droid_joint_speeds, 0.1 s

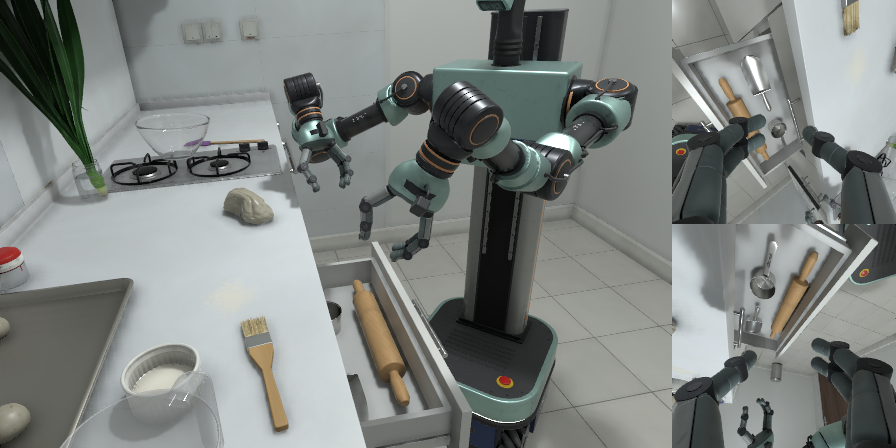R joints 27 56 125 -89 97 64, 456 -258 324, 29 51 -81, -92 37 -9, 60, tips 0 -39 146, 12 38 147, -12 38 146. L joints 74 -12 51 -156 108 -45, 690 15 354, 15 -48 -87, 35 -79 50, 40, tips 0 29 146, 12 -28 147, -12 -28 146. Torso joints 514. Camera 1264 346 707, -73 -53 -44, -57 82 -5

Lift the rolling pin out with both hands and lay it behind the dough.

[-0.01, -0.15, 0.13, -0.12, 0.14, 0.81, 0.53, 0.000, 0.000, 0.000, 0.000, 0.000, 0.000, 0.000, 0.000, 0.000, 0.23, 0.05, -0.45, 0.00, -0.01, 0.32, 0.68, 0.000, 0.000, 0.000, 0.000, 0.000, 0.000, 0.000, 0.000, 0.000, 0.000]
